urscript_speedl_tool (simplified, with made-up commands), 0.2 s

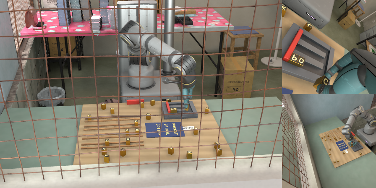R 181 661 1203, 2 99 -15, 33 14 93, 5, tips 13 27 104, 13 50 105, 5 38 53. Base. Camera 743, 0 45 89, 100 1 0

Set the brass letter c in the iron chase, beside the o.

speedl(in_tool([0.076, 0.061, -0.011, 0.07, 0.01, -0.97]), a=5)
rq_move(255)
set_thumb([0.000, 0.000, 0.000])
set_index([0.000, 0.000, 0.000])
set_middle([0.000, 0.000, 0.000])
set_base([0.000, 0.000, 0.00])
